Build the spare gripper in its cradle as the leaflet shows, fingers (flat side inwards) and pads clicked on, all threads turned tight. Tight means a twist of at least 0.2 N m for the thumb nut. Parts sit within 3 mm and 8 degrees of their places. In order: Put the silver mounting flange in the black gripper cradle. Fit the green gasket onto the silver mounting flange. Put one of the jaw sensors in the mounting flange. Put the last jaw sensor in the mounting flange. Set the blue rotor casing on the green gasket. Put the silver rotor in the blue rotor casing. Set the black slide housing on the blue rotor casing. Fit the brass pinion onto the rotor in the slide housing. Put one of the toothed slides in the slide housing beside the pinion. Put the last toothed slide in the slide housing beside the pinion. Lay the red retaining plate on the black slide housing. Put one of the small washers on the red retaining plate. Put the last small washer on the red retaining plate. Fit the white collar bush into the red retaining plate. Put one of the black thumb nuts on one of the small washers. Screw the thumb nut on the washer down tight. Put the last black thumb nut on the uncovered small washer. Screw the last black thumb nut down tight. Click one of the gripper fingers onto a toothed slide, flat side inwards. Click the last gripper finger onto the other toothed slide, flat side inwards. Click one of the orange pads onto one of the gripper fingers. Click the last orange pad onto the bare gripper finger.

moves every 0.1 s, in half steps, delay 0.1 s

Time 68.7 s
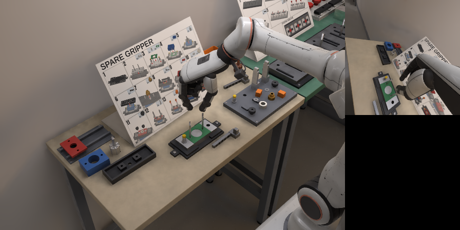C542 R509698483496600501401496516006t521547676i522586678m509562606r486557593l469555584e601630397

R570516579499524496500
R570514577501522496500
R572514578501522496500
R570514577501522496500
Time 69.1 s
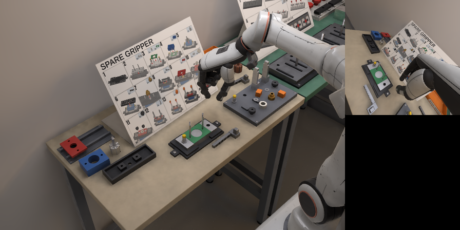C542 R524701500497600500406497533006t521547676i522586678m509562606r486557593l469555584e597629400

R570516577501522496500
R565516572503522496500
R557522564503520496500
R545536550501514496500
